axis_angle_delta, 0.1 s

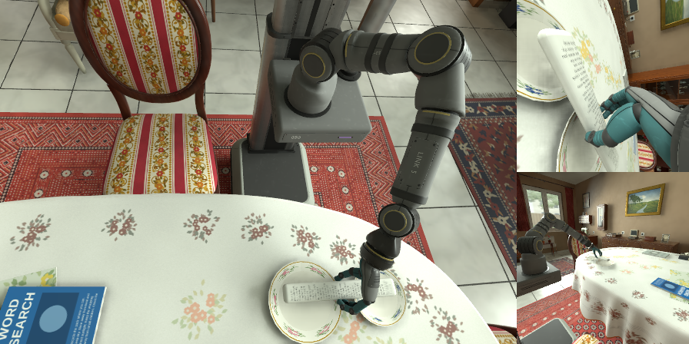R 606 1 63, 6 -47 -88, 100 2 6, 35, tips 13 12 104, 17 59 105, 3 60 105. Camera 613 -263 703, -44 13 -89, 7 99 11

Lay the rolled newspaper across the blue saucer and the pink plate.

position: 1.0 2.9 -0.7; rotation: -0.22 -0.71 0.67 0.7; gripper: 2.0; thumb: 0.1 2.1 -0.4; index: 0.0 -1.3 -0.3; middle: 0.0 -0.7 -0.2
